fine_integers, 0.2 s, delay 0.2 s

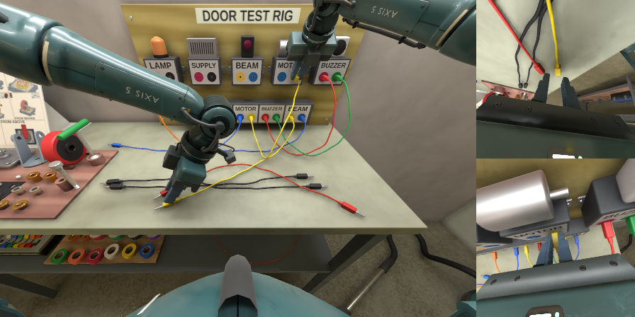R 670 -187 212, 58 0 -82, 0 -100 0, 11. L 343 152 41, -14 56 -82, -97 -24 0, 24. Base. Head 0 40. Camera 110 -1 335, 77 0 -64, 0 -100 0
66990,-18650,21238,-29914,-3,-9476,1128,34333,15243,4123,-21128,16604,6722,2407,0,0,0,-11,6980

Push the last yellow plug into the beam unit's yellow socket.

68570,-18646,20812,-29687,-17,-10030,0,34730,15126,1453,-21016,16729,6675,2407,-10,0,-1,-28,6971
